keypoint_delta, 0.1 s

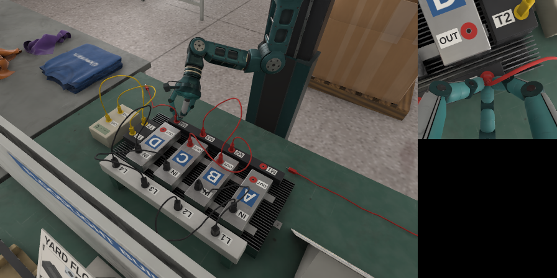R -92 657 713, -31 93 -20, -12 17 98, 2, tips 0 -13 150, 12 7 150, -1 0 149. Base. Camera 769, 2 74 67, 100 -3 0

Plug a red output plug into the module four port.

R499503500502501505503499496t500499500i501500500m499501500 B500500500
